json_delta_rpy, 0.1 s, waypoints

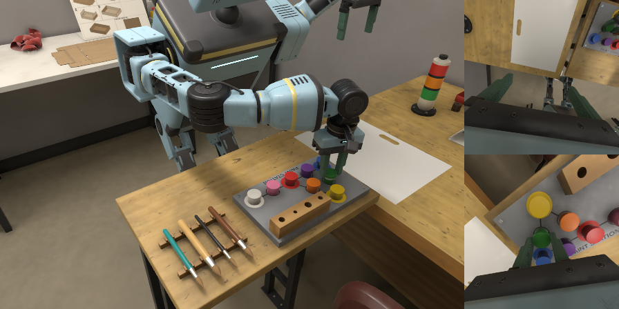R 567 31 53, 0 -1 -100, -34 -94 1, 34. L 367 285 316, 0 0 -100, 0 -100 0, 110. Base. Camera 990 -563 610, -67 45 -59, 56 83 0

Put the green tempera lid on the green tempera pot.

{"right": {"position": {"x": 0.2, "y": 0.0, "z": -1.5}, "rotation": {"roll": -0.1, "pitch": 0.4, "yaw": 0.0}, "grip": 0.00}, "left": {"position": {"x": 0.2, "y": 0.1, "z": -0.3}}, "base": {"forward": -0.1, "left": 0.4, "turn_left": 0.0}}
